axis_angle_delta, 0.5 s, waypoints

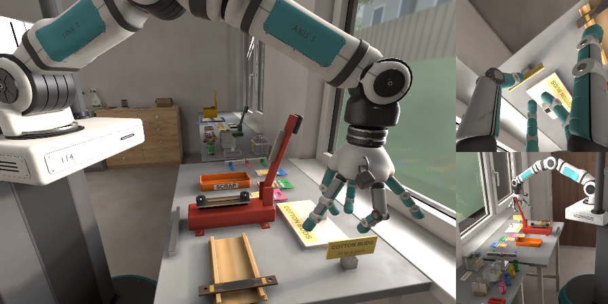R 740 48 126, -2 0 -100, -38 92 0, 43, tips 0 -36 147, 109 -35 133, 15 21 147, -15 21 147, -113 -36 129. Base. Camera 598 -365 386, -24 92 -32, 97 25 -2

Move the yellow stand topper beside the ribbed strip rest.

position: 1.5 0.0 -1.9; rotation: 0.19 -0.97 0.16 0.8; gripper: 1.4; thumb: 0.0 2.0 -0.5; index: 0.2 -0.1 -0.2; middle: -1.0 -1.3 -0.6; ring: 0.9 -1.3 -0.6; little: 0.4 0.1 0.4
base: 0.0 -0.1 0.0
